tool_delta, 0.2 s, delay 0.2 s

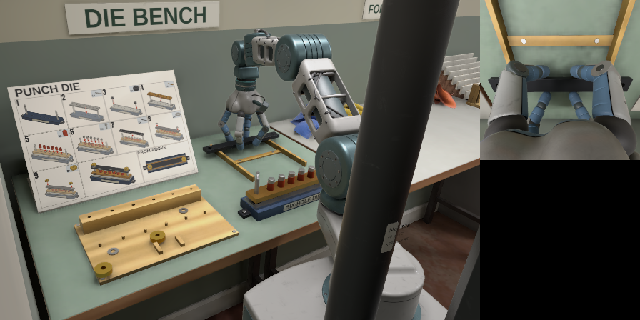R 29 485 1118, 0 100 0, -98 0 21, 59, tips 0 -38 157, 39 0 157, 0 39 158, -39 0 157. Base. Camera 514, 2 44 90, 100 -4 0

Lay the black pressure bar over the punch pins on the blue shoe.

R500500502500500500490t500505500i495500500m500494500r505500500 B500500500
